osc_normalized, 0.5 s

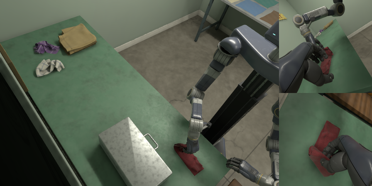R 449 39 873, -6 -37 -93, 16 91 -38, 3, tips 16 40 122, 21 59 125, 4 59 124, -12 55 122, -27 57 109. L 331 275 922, 10 -46 -88, -18 86 -47, 45, tips 15 -17 124, 21 -77 125, 4 -77 125, -13 -77 121, -28 -79 109. Base. Camera 1059 201 2041, -39 -45 -80, -83 55 10

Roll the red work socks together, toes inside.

[0.057, 0.190, -0.139, -0.375, 0.040, 0.221, 1.00, 0.000, 0.000, 0.000, 0.000, 0.000, 0.000, 0.000, 0.000, 0.000, 0.000, 0.000, 0.000, 0.000, 0.000, 0.000, 0.000, 0.000, 0.000, 0.000, 0.000, 0.000, 0.06, 0.000, 0.000, 0.000, 0.000, 0.000, 0.000, 0.000, 0.000, 0.000, 0.000, 0.000, 0.000, 0.000, 0.000, 0.000, 0.000, 0.000, 0.000]
